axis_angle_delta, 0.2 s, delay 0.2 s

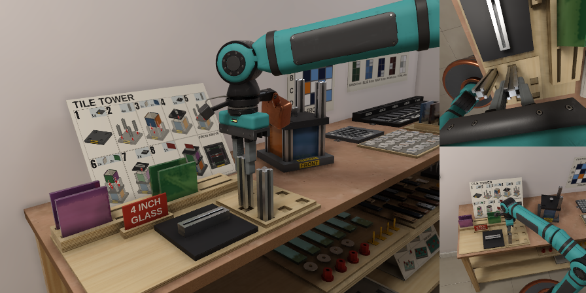R 448 339 117, 0 0 -100, 98 20 0, 24. Base. Camera -189 708 371, 87 -42 -27, -45 -89 -5

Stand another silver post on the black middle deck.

position: 3.6 -4.7 7.5; rotation: 0.03 -0.07 -1.00 3.3; gripper: 0.0
base: 0.0 0.0 0.0
